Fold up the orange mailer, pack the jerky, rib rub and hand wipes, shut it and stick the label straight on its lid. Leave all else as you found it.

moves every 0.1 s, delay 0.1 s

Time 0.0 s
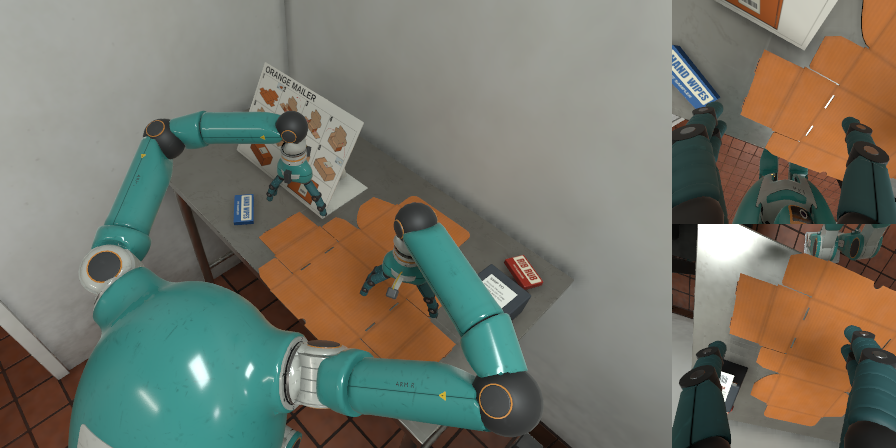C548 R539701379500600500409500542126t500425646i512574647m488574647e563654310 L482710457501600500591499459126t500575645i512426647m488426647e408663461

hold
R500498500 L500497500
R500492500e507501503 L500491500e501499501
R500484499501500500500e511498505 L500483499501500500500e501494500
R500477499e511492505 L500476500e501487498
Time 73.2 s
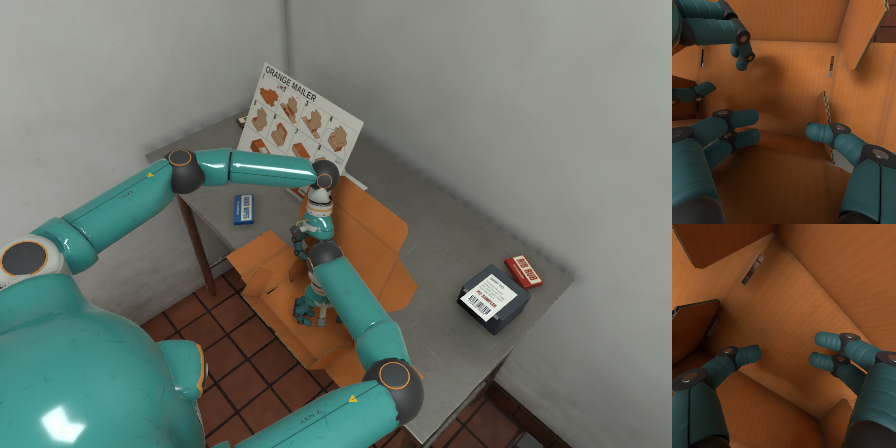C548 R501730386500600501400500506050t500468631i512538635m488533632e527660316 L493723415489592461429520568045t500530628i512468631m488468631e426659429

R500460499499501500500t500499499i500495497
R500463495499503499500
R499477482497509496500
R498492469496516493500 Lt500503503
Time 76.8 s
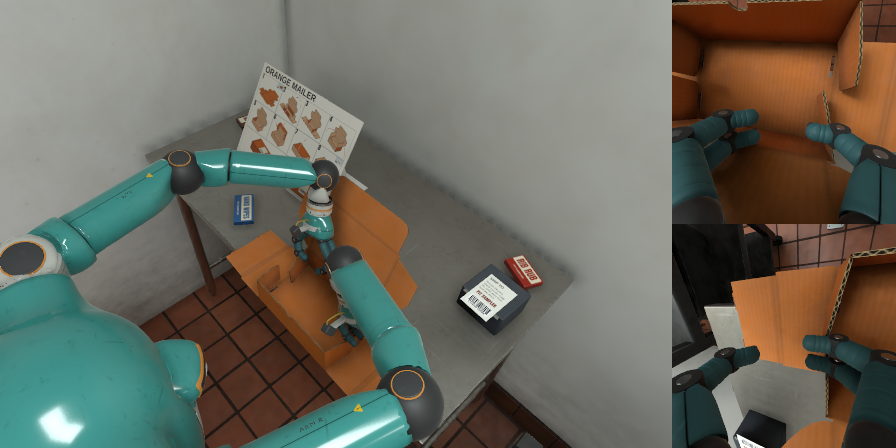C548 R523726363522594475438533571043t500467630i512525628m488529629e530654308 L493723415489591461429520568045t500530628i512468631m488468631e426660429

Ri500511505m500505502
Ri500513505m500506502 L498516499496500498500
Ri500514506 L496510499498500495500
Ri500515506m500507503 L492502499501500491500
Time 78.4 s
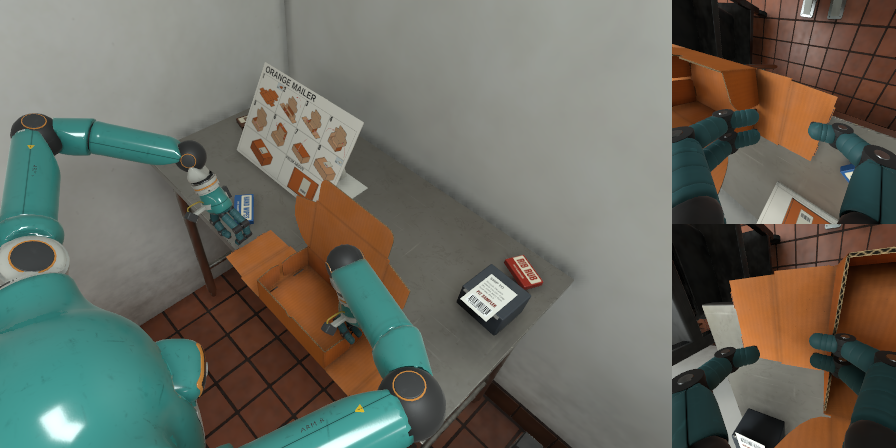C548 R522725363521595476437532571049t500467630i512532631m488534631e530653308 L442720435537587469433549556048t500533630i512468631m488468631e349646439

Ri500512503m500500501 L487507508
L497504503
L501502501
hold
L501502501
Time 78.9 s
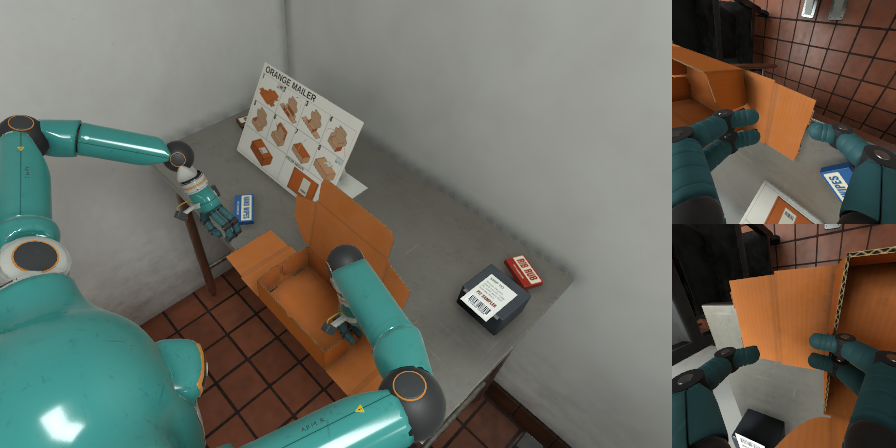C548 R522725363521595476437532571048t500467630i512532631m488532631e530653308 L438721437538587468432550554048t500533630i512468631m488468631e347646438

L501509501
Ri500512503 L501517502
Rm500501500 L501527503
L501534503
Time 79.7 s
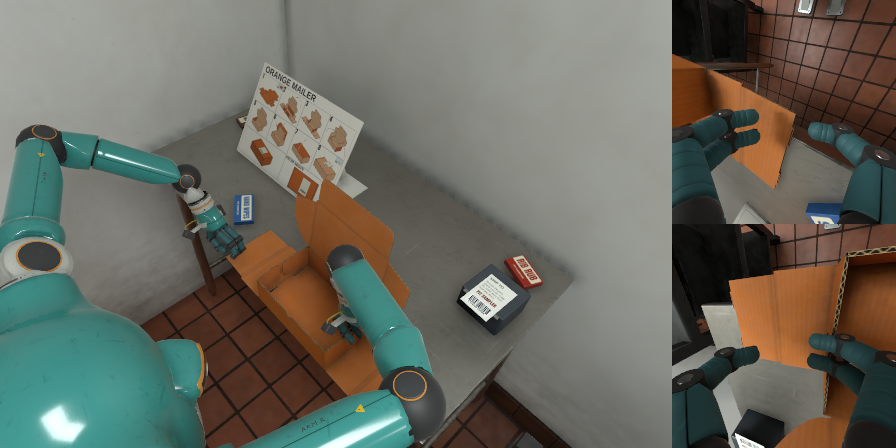C548 R522725364521595476437532571047t500467630i512532630m488531630e531654308 L439742437539586468433550554048t500533630i512468631m488468631e352655442

R499510499497500498500 L515506485
R499510499m500503502 L516500483
Ri500512504 L513485488500501500500
Rm500504502 L510472493500502500500
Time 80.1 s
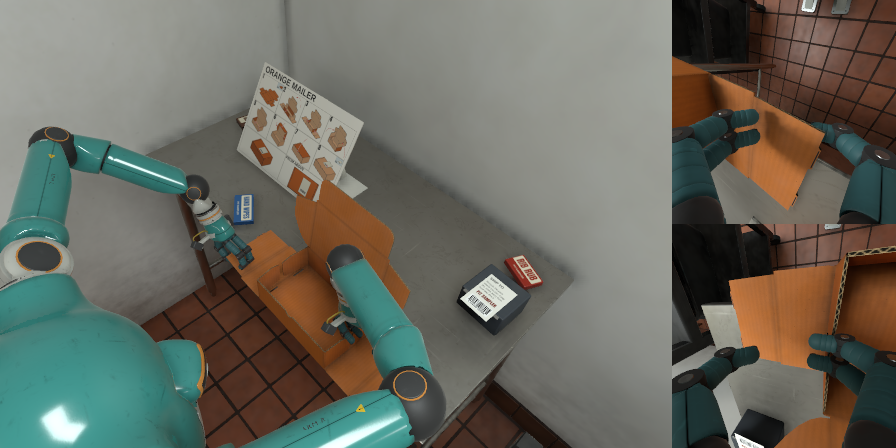C548 R522725364521595476437532571047t500467630i512532630m488531630e531654308 L445741431539587468433550555048t500533630i512468631m488468631e356655443

L512465496500503500500
L515465497499504500500
Ri500508504 L521467496499504501500
Ri500506504 L526469495500504501500e519491503
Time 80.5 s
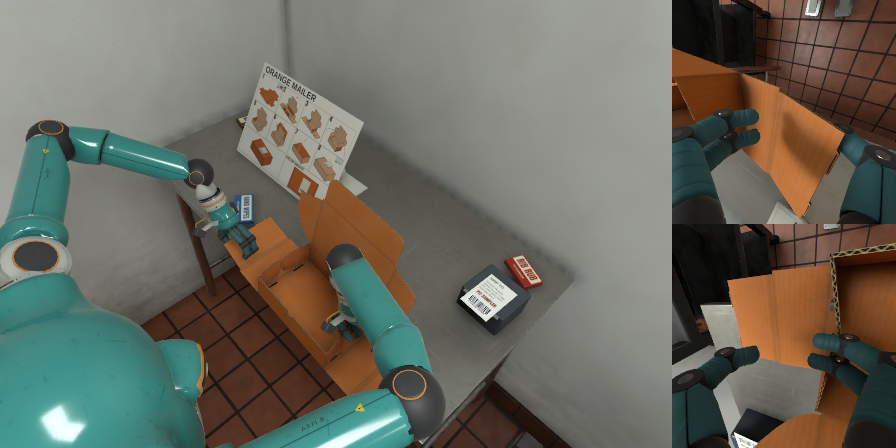C548 R522725364521595476437531571050t500467630i512536632m488531631e531654308 L451725429537586466436550558049t500534630i512468631m488468631e358651443

Ri500505503 L529473492500505500500e525493504
Ri500504502 L532478488500505500500e528497504
Ri500503501 L533484485499504500500e531500504
Ri500502501m500504502 L535483483500504499500t500496499
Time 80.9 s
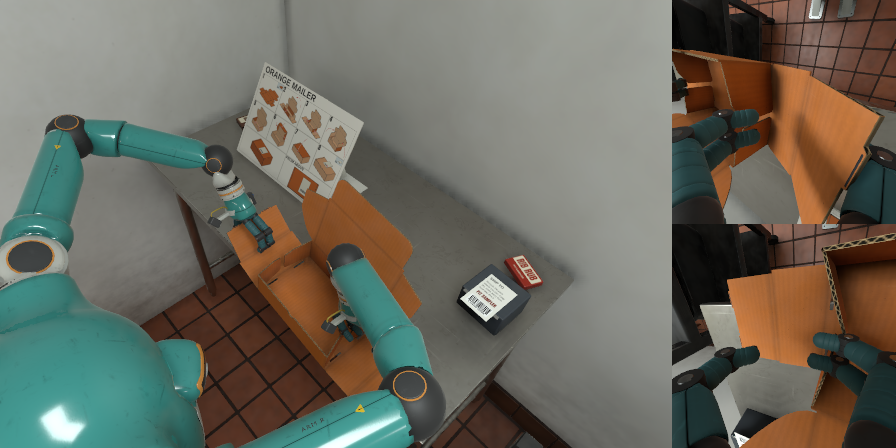C548 R522724364520595477437531572050t500467630i512536633m488531630e531653308 L464715424535586464440550562051t500536630i512468631m488468631e370649445

Ri500501501 L534490478500504500500
Ri500497501m500506503 L532494476500503500500
Ri500496500 L527499476501502501500t500497500
Ri500495500m500507503 L521499480503501502500
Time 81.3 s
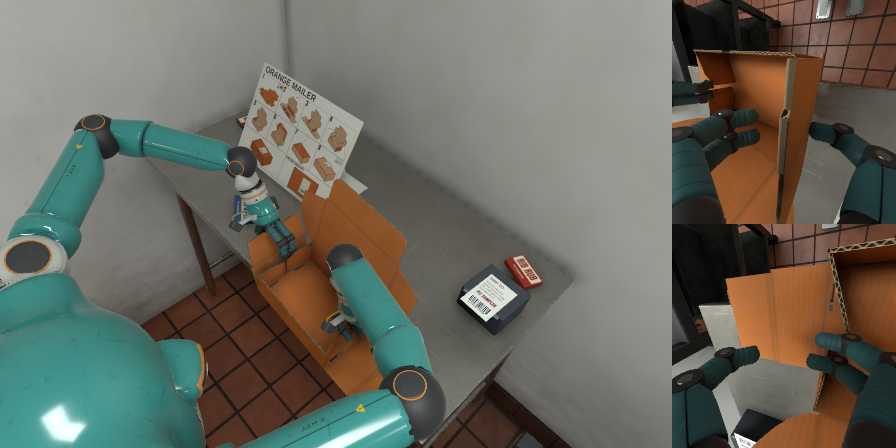C548 R522725364521595477438531572050t500467630i512537633m488530630e531654308 L477712414532587462443549565048t500533629i512468631m488468631e384650445

R501510496i500495500 L505487493
Ri500495500 L490472505e486484499
Ri500496500 L479467514499500500500t500499500e474482499
Ri500497500m500507504 L473470519498500500500e468487499
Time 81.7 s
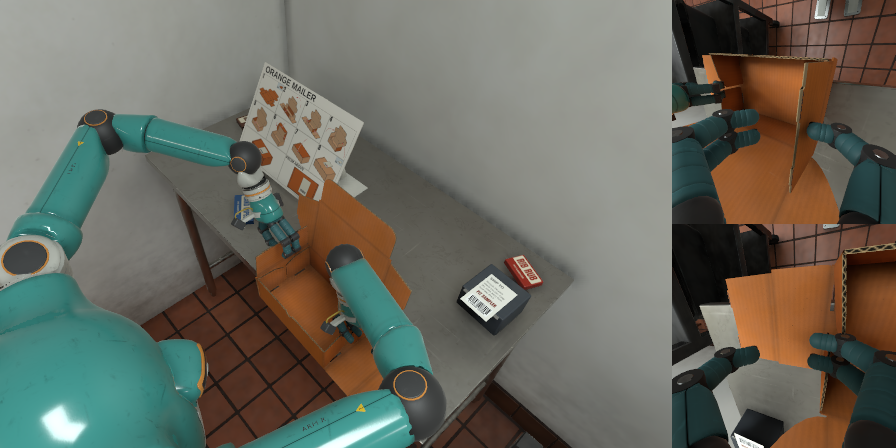C548 R522725364521595477438531571048t500467630i512531632m488532630e531654308 L474702414531588464442548566047t500532630i512468631m488468631e381644444

Ri500499500 L470483524498500499500e465495499
L467498529t500501501e463499498
Ri500501500 L465510533498500499500t500502500e463501496
L464515535498500499500
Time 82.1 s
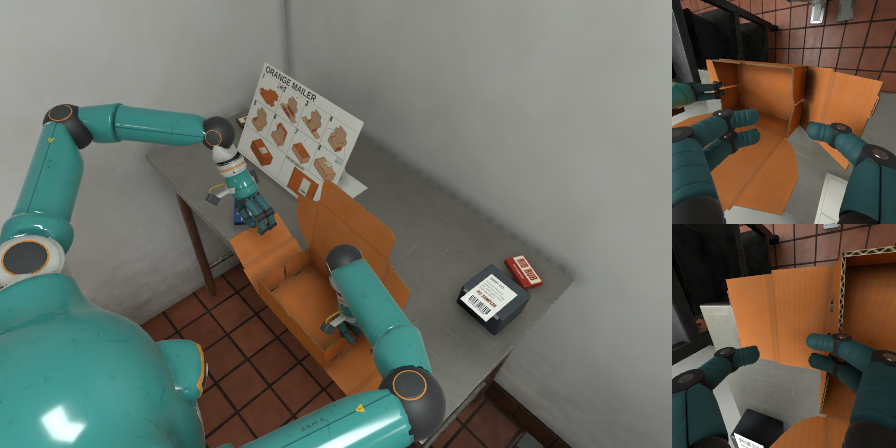C548 R522725364521595477437531571047t500467630i512529631m488533631e531654308 L459699426533586462443550565047t500532630i512468631m488468631e365643443

Ri500502500m500505503 L463517536498500499500
L464518534
Ri500503501 L472514528499500499500
Ri500503501m500504502 L481509519
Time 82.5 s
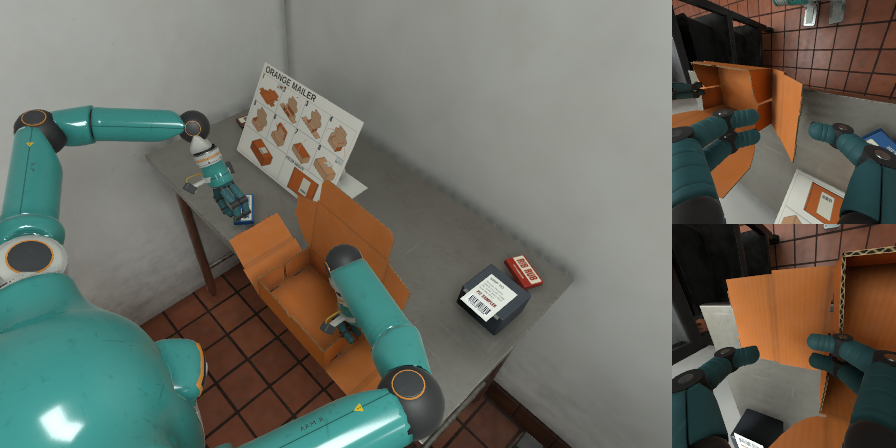C548 R522725364521595477437532571048t500467630i512530630m488533631e530653308 L444705440535585460444553564048t500533630i512468631m488468631e353645440

L490505510
hold
Ri500502502
Ri500502502m500503503
Rm500503502
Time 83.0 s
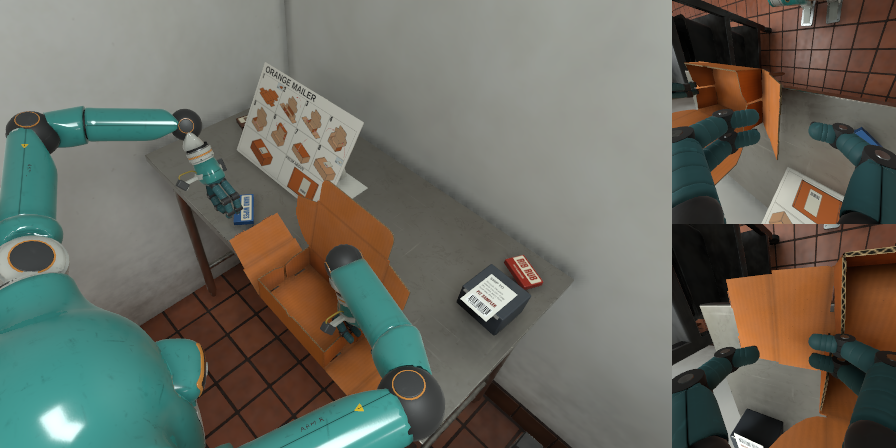C548 R522725364521595477437532571048t500467630i512532630m488533631e530653308 L441706443535585460444553564048t500533630i512468631m488468631e352645440

hold
hold
L502500500
hold
hold
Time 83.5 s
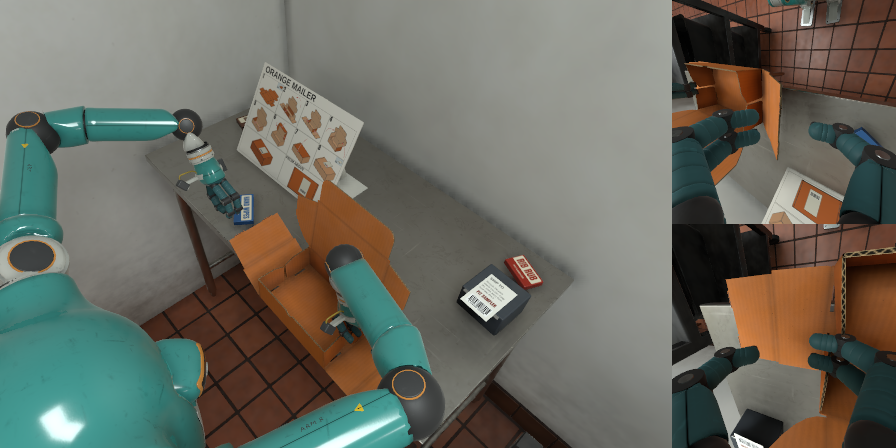C548 R522725364521595476437531571048t500467630i512532631m488532631e530653308 L442706443535585460444553564048t500533630i512468631m488468631e352645440

hold
R503510495 L498510503499500500500
R505510493i500500501 L495521507
R506510492 L493532510498500499500
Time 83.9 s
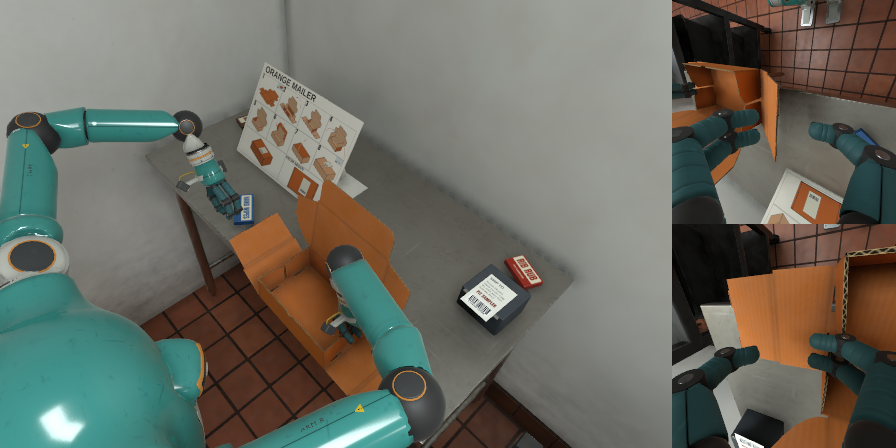C548 R523725363521595477437531571048t500467630i512532631m488531631e531653307 L440710444535584459444554563048t500533630i512468631m488468631e352646440

R505510492 L492540511498500498500
R503510494 L494543508497500497500e503513503
L500539502497500497500
L510522491498500498500
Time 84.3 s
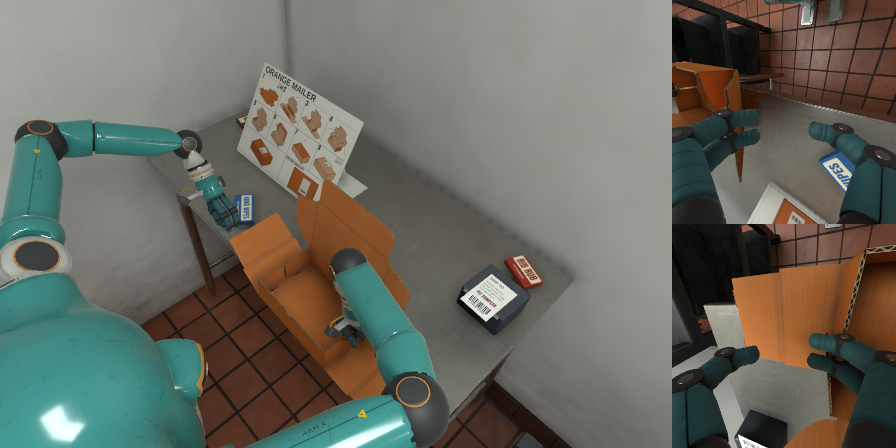C548 R524725362521595477438531572047t500467630i512532631m488531631e532654306 L438728447538581455447559561048t500533630i512468631m488468631e353653442

Rm500505502 L517503481498500498500
Rm500506502 L521493477
L522490476499500499500
L521486476
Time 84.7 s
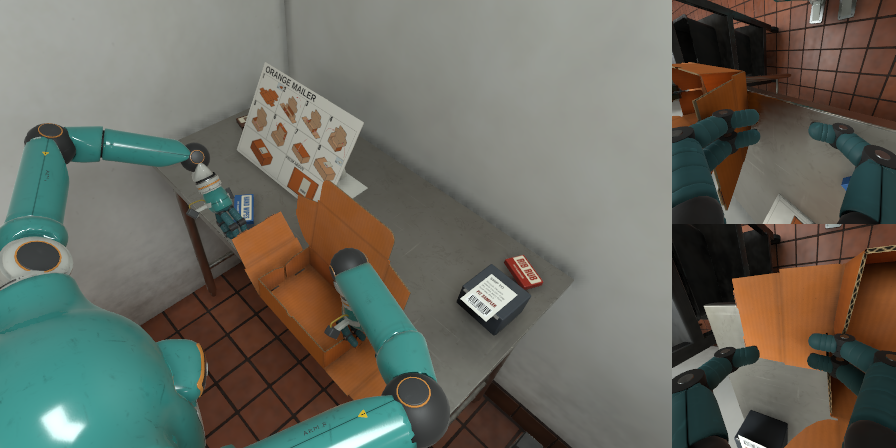C548 R524725362521595476438531572048t500467630i512532631m488532631e532654306 L446726437540579454448561560048t500533630i512468631m488468631e356654443

L520484477499500500500
L521485477499500499500
L522488477499500499500e512495502
L523491476498500499500i500500499
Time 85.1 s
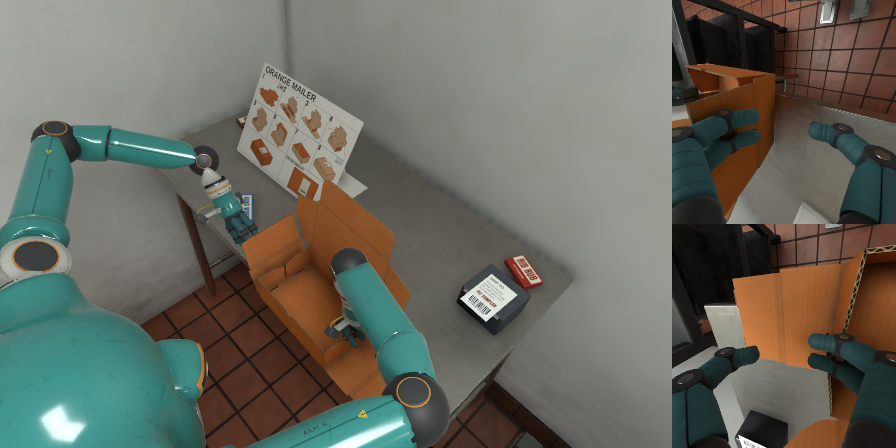C548 R524725362521595476438532572048t500467630i512531631m488532631e531654306 L455720427541578453449562559048t500533630i512468631m488468631e360652443

L523494475498500499500
L523500475498500498500
L522503476497500497500
Ri500502502 L519508480
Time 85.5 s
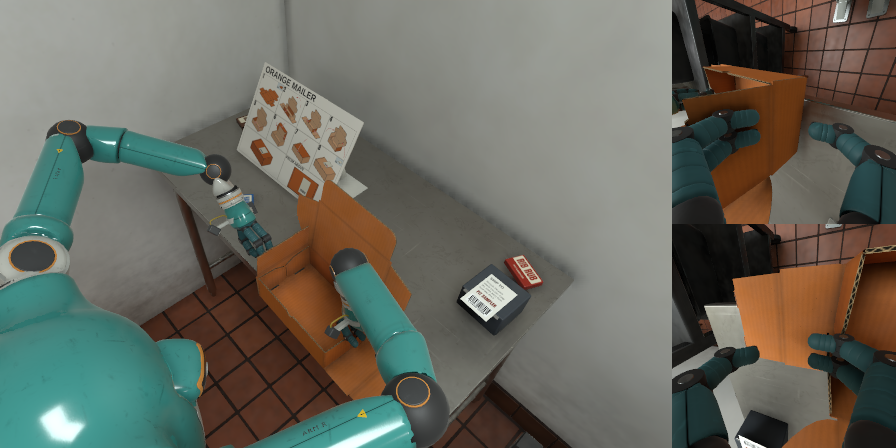C548 R524725362521595476438532572047t500467630i512531631m488532631e531653306 L465719416543575450451566557048t500533630i512468630m488468631e367654445

L515512483i500500501e516505502
Ri500503502 L512513487503500502500i500499501m500498500
L509512490508500505500m500497501
L507511493514500508500
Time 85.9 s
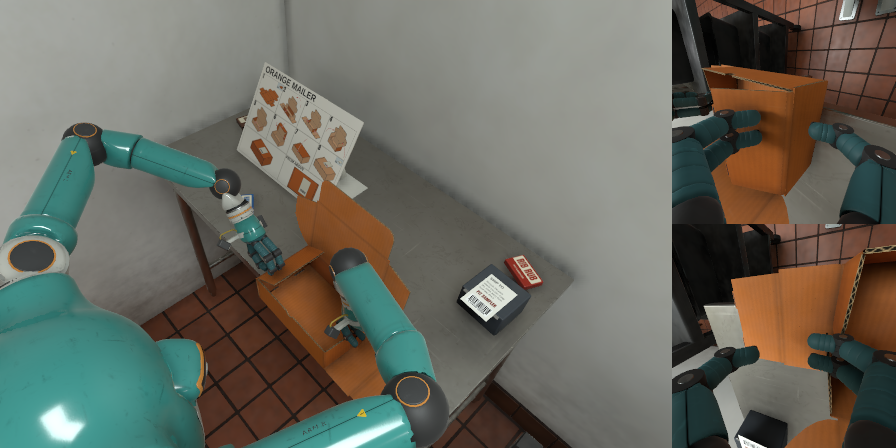C548 R524725362521595476438532572047t500467630i512531631m488532631e531654306 L470723410541578454449562560047t500533629i512470630m488469630e374654445

L504511495518500511500i500497502m500497501
Ri500503501 L502512497520499511500m500499500
Rm500505503 L501515499521498510500m500501500e532483495
L501519500519498508500m500501500e531488495
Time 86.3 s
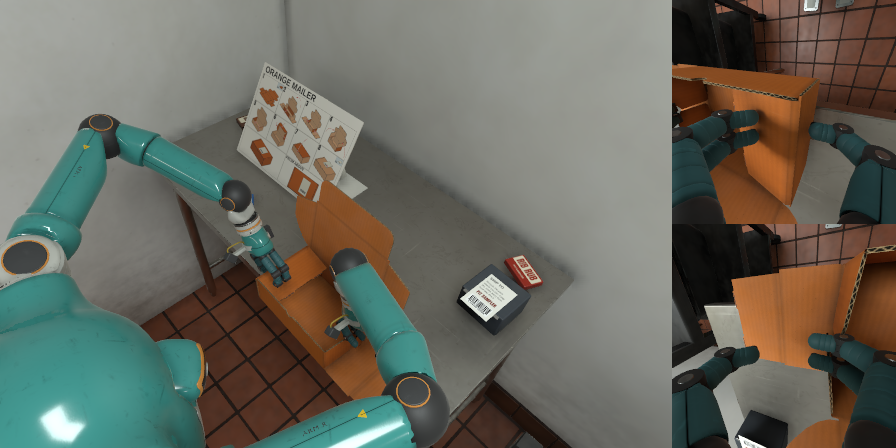C548 R524725362521595476438532571048t500467630i512531631m488532631e531654306 L471728409529593478441535573050t500533630i512467630m488467631e387647444

L501520501516498505500i500500502
L500517502512499503500
L500512502507499501500i500502501
R501510497m500504502 L500508501i500503500
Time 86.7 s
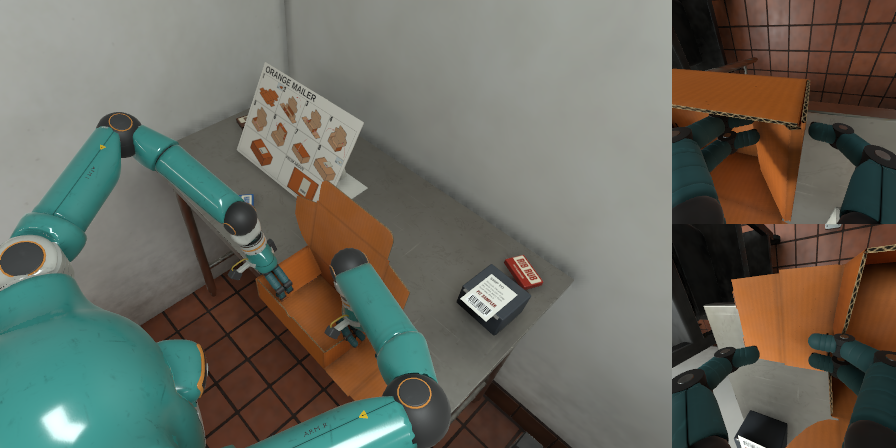C548 R524725362521595477437531571048t500467630i512531631m488533631e532654306 L471735409525597495438520576050t500533630i512465632m488468631e395647443

L500504501501500500500i500504500
Li500504499
hold
Ri500503502 L501501501i500504499
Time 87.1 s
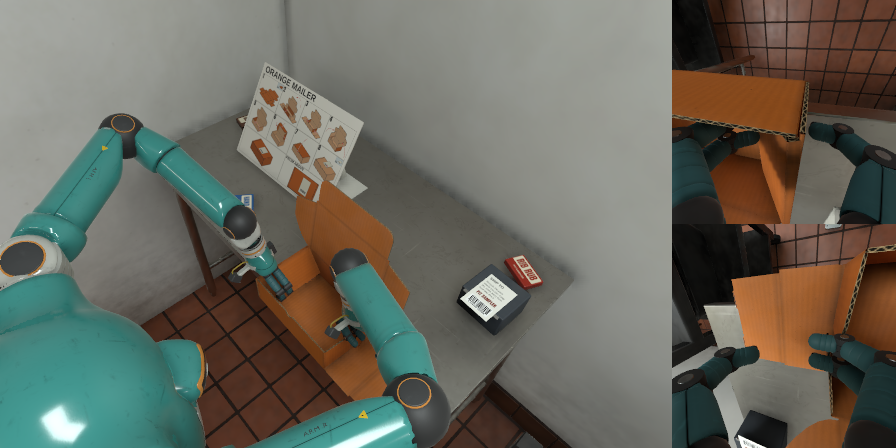C548 R524725362521595477437531571048t500467630i512532631m488533631e532654305 L471736409525597496438519576049t500533630i512466632m488468631e395647443

Li500504499
Rm500503502 Lm500501500
Rm500503501 L500502502502500500500t500496500i500501500m500505500
L500505503504500499500
L500506503505500499500m500505500
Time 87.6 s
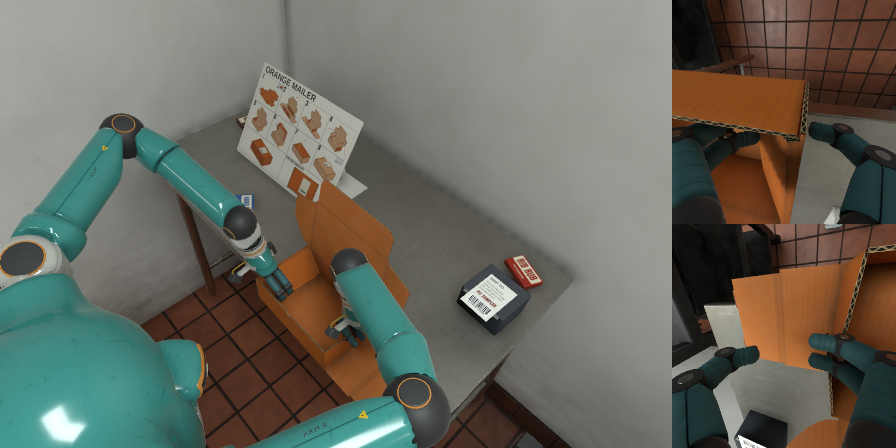C548 R524725362521595477437531571048t500467630i512532631m488532631e532654305 L471736410526597498438518577046t500532630i512467631m488470631e396647443

L499507503506499499500t500493500m500499500
Rm500503501 L499507503506499499500m500499500
L499508503505499499500
L500507503505499499500
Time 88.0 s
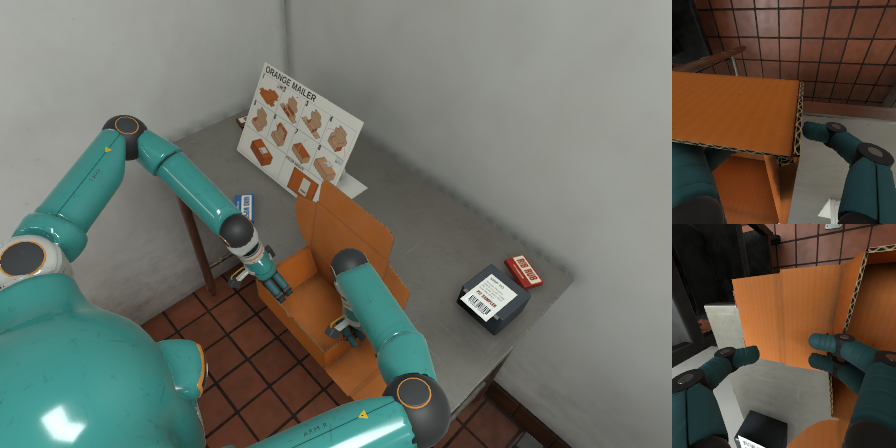C548 R524725362521595476437531571048t500467630i512532631m488533631e532654306 L470738411528596507438513577040t500525630i512467631m488470631e397649443

Rm500502501 L500505503505499499500t500499500
L499503503504500500500
L498502502502500501500t500502499i500502499m500502499
L498501502502500502500t500498497i500507498m500506498
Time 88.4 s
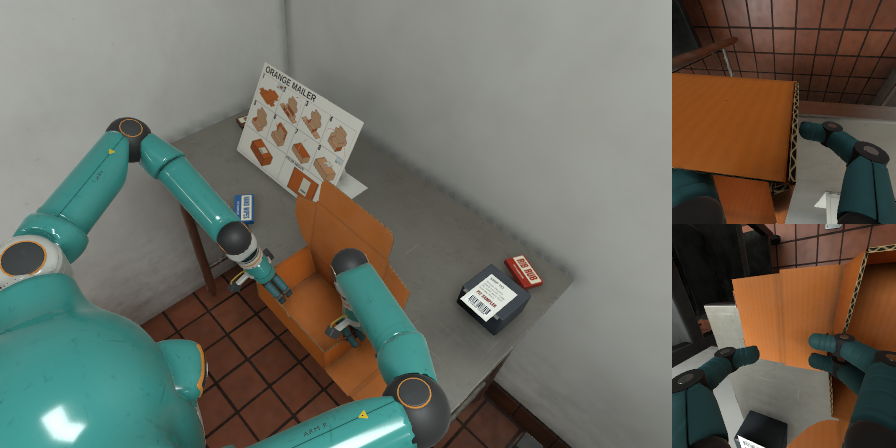C548 R524725362520595476437531571048t500467630i512532631m488532631e532654305 L470740412528595512437509577039t500524630i512466632m488469631e398649442

L498501503502499502500t500492496i500512497m500511497
R500498497 L498500503t500489495i500514496m500513496
R500480498e497485503 L498499502502500501500i500510497
R497466503499499499500 L499498502502500501500t500492498i500508497m500508498
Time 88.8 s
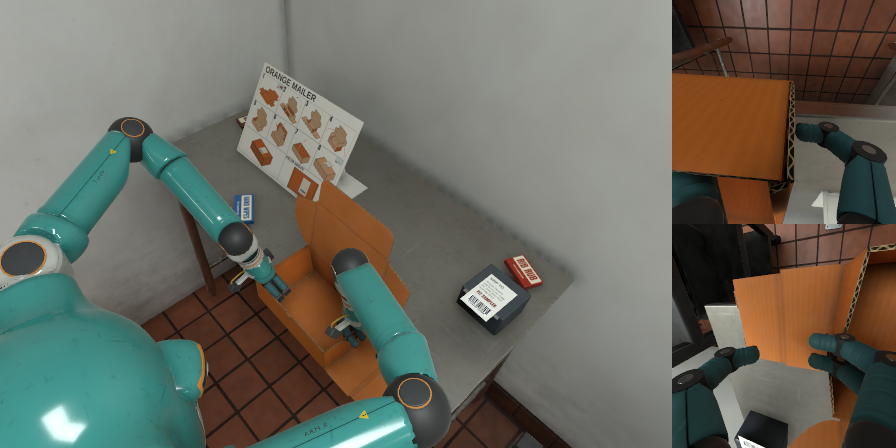C548 R524724361521595475437533571050t500467630i512534632m488533631e532651306 L469740413525596515436506576022t500517625i512477629m488479628e399649442

R492465510501497502500i500499499m500499500 L499498501502500501500t500497501i500503500m500504500
R484478520504495506500i500498498m500498499 Lt500497501i500503500
R475490534508492510500 L500501500t500496500i500504500m500505499
R470497541511490513500 L500501501t500495498i500506499m500507498
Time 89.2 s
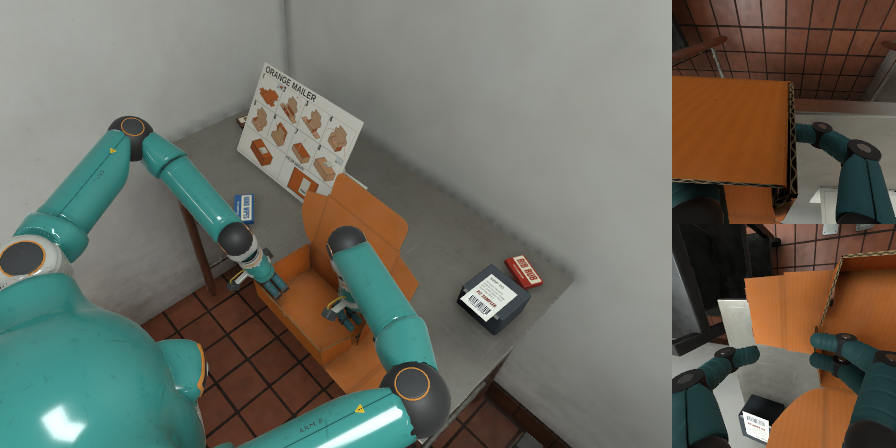C548 R519711368517597481432525569049t500467630i512533631m488533631e529647309 L468739413524595517436503576016t500513626i512480628m488482628e399648442

R469499542512489514500 Lt500494498i500506499m500507498
R469499542512489514500e492508517 Lt500494498i500506498m500507498
R469499542511489514500 Lt500494498i500505499m500507498
R470498543512489514500 Lt500494498i500505499m500507498
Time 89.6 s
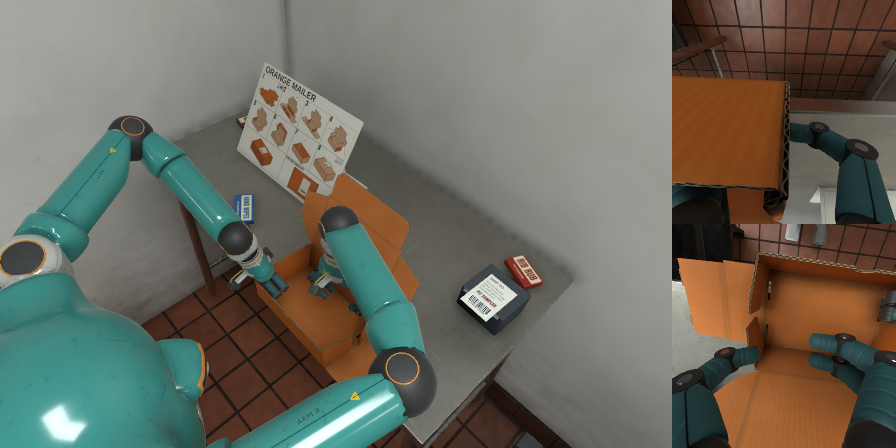C548 R505710387498600499419499558048t500467630i512532631m488532631e526651317 L469739414525595517436503576008t500510625i512484628m488485628e399648442

R469500542512489514500 Lt500494498i500506498m500508497
R469499543512489514500 Lt500493498i500506498m500509497
R469500543512490514500 Lt500492497i500507497m500509496
R471502540511491512500e483515523 Lt500492496i500507497m500510495
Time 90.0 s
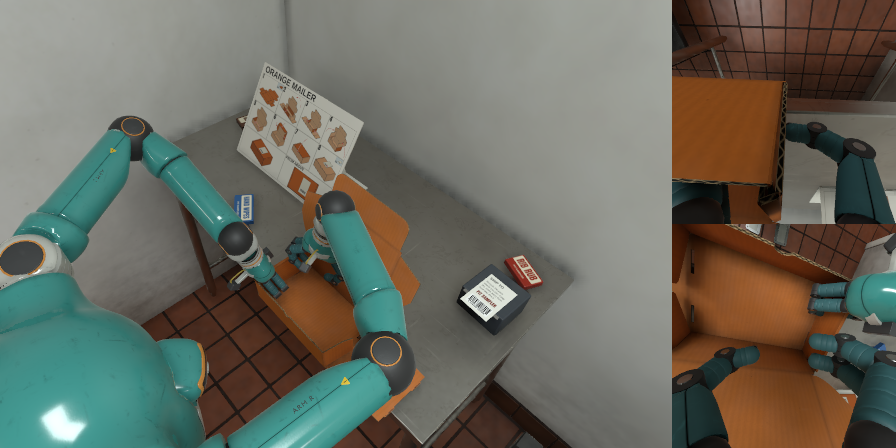C548 R491709406475596514413472541048t500467630i512532631m488532631e519659327 L469739414524595517436503576005t500508626i512486629m488486629e399648442

R473505537509492510500e480512523 Lt500491495i500508496m500511494
R476510532506495506500 Li500509496
R478516526 Lt500490495m500512494
R482519520501500501500 Lt500490494
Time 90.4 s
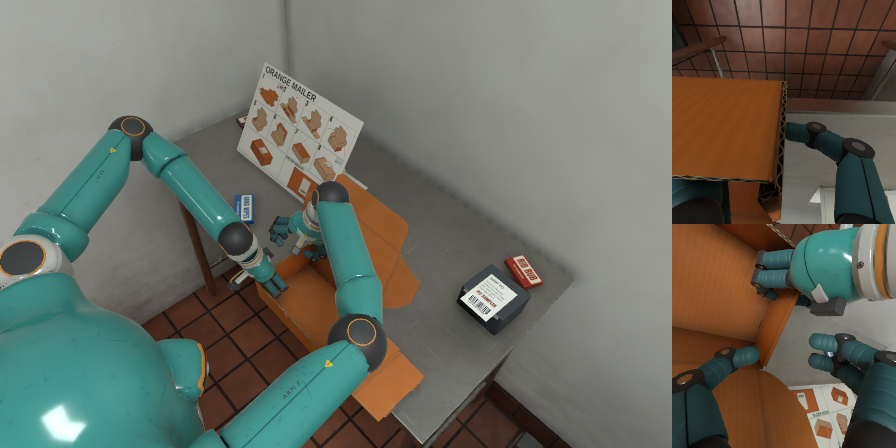C548 R479711422462590521414457529048t500467630i512532631m488532631e510663337 L469739414524595517435503576005t500508627i512486629m488487629e399648442

R486518515 L500502500
R492516509 L500502499
R497514503 L500502499
R501513500 L500502500
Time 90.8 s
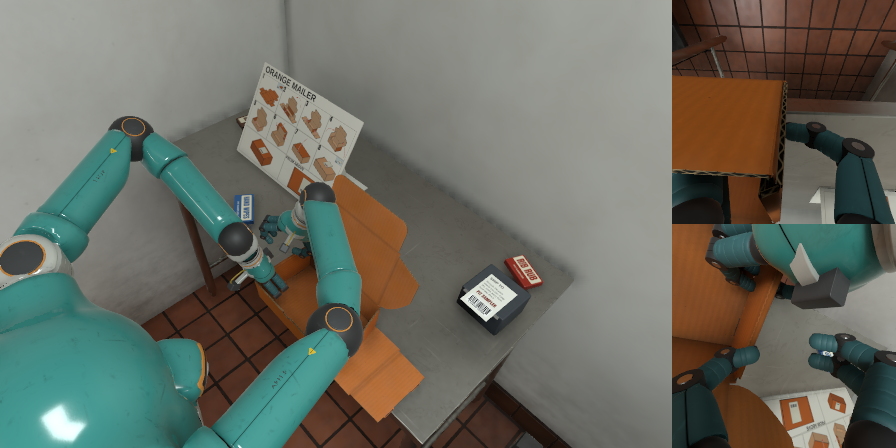C548 R473719428461590521415457529048t500467629i512532631m488532631e504667341 L468739414524595517436503576005t500508627i512486630m488487630e400648442

R501514499 L500502500
R501515499t500496503 L500502500
R500516499t500494504
R500518498t500492506
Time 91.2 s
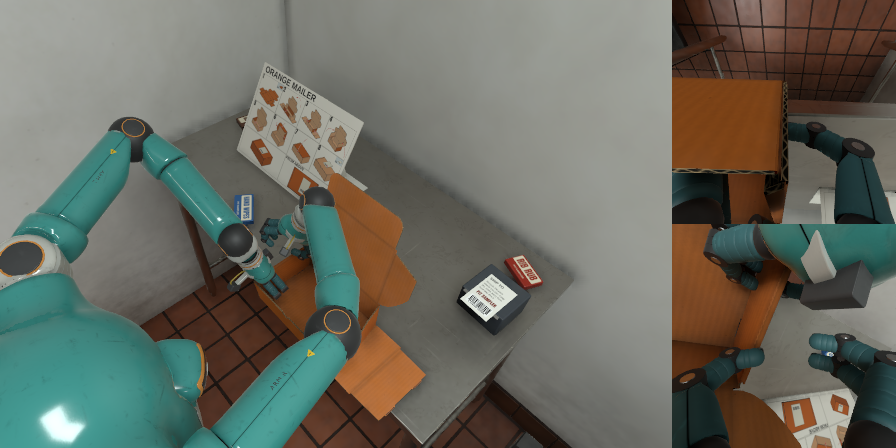C548 R474721428463590522414458529041t500474625i512532631m488532631e504668341 L468740414525595517435503576005t500508627i512486630m488487630e399649442

R499520498t500489507
R499519498t500487509
R498518498t500483510
Rt500481511
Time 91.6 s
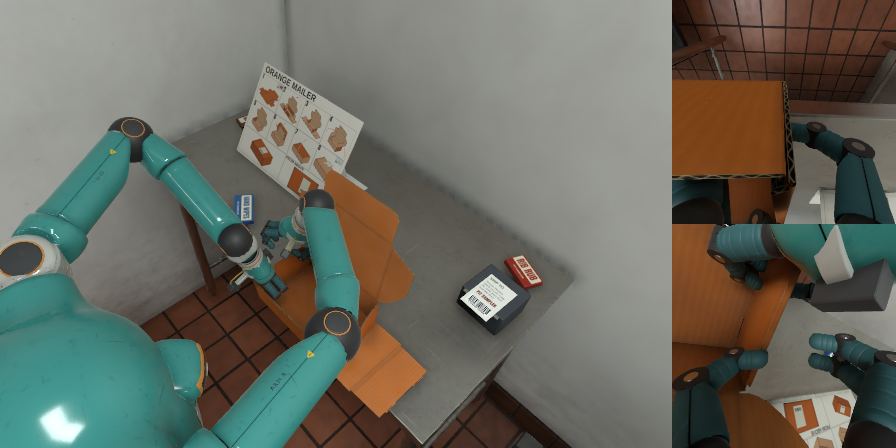C548 R475722427463590522414458528039t500476622i512532631m488532631e504669341 L468740414525595517435503576005t500508627i512486630m488487630e399649442

Rt500480512
Rt500479512
R499517498t500479512 Lt500491495i500508496m500511494
R499519498t500478512 Lt500492496i500507497m500510495
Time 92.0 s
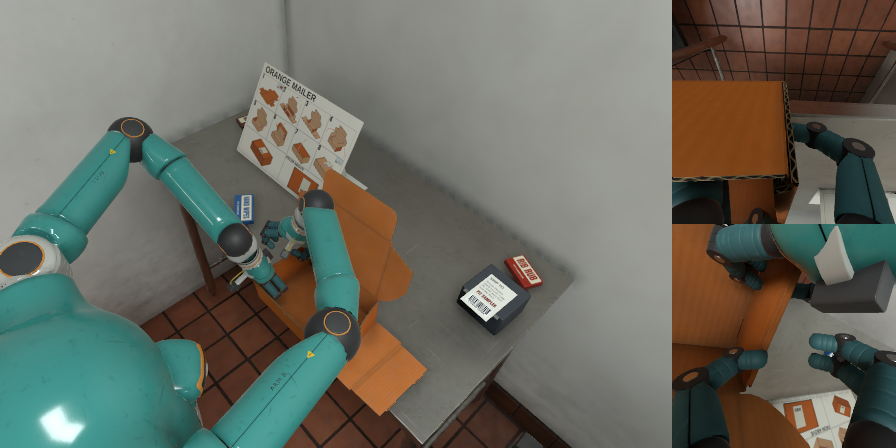C548 R474722427464590522414458528040t500475622i512532631m488532631e504669341 L468740414525595517435503576005t500508627i512486630m488487630e399649442

R499520498t500478512 Li500506497m500509495
R499522498t500477512 Lt500493497
Rt500476512 Lt500494497i500505497
hold
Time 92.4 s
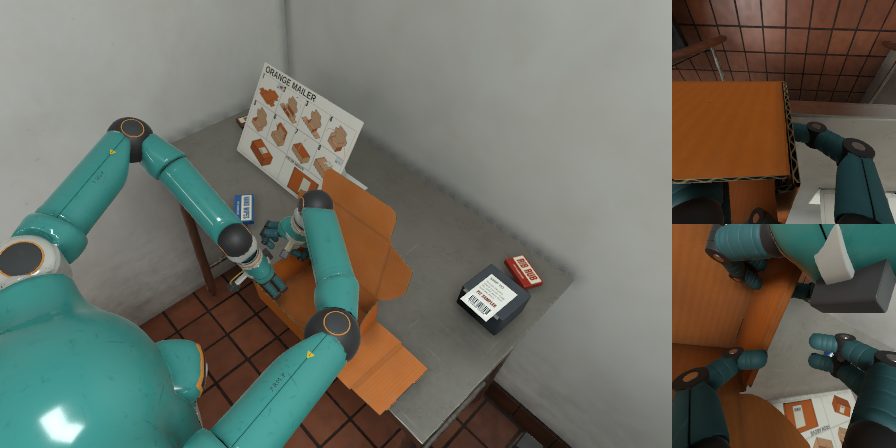C548 R474722428464590522414458528039t500476622i512532631m488532631e504669341 L468740414525595517435503576005t500509627i512486630m488487630e399649442

Rt500475512 L501501500m500508496
Rt500474512
hold
Rt500473512 Lt500494498i500504498
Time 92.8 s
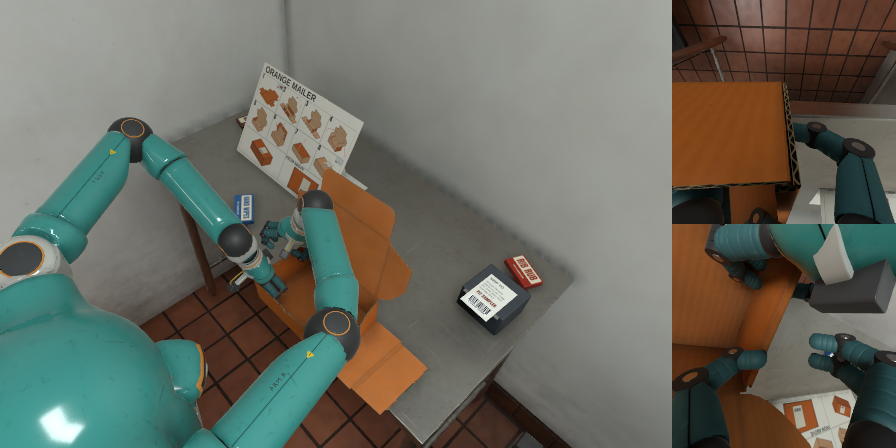C548 R474722427464591522413459528040t500475622i512532631m488532631e504669341 L468740414525595517435503576005t500509627i512486630m488487630e399649442

R500521498
Rt500474512
Rt500474512 L501501502i500505497
Rt500473512
